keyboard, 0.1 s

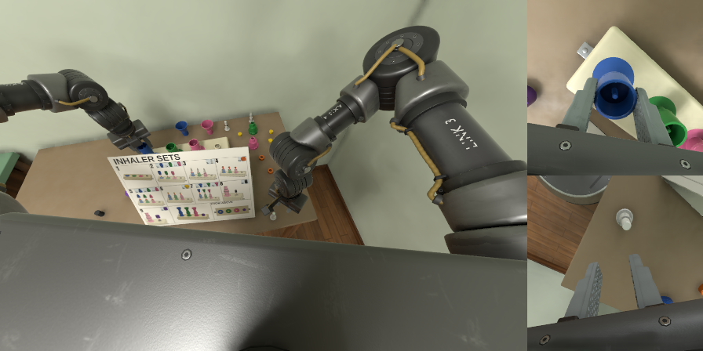R 72 593 197, 0 100 0, -82 0 58, 31. L -483 570 435, -14 98 16, 77 0 64, 39. Camera 1540, 0 88 47, 100 0 0

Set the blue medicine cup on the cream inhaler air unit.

R> a9 f7 s2 L> x6
